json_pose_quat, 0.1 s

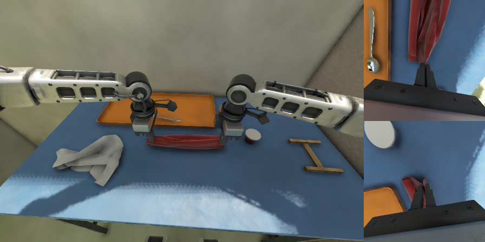R 424 -130 70, 0 0 -100, -100 2 0, 7. L 427 129 70, 0 0 -100, -100 1 0, 2. Base. Camera 121 4 466, 70 3 -71, 4 -100 0
{"right": {"position": [0.424, -0.130, 0.070], "rotation": [0.002, -0.701, 0.713, -0.001], "gripper": 0.007}, "left": {"position": [0.427, 0.129, 0.070], "rotation": [0.000, 0.702, -0.712, 0.003], "gripper": 0.002}, "base": [0.000, 0.000, 0.000]}

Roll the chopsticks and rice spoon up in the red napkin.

{"right": {"position": [0.436, -0.131, 0.106], "rotation": [0.001, -0.701, 0.713, -0.002], "gripper": 0.000}, "left": {"position": [0.440, 0.129, 0.106], "rotation": [0.000, 0.702, -0.713, 0.002], "gripper": 0.000}}
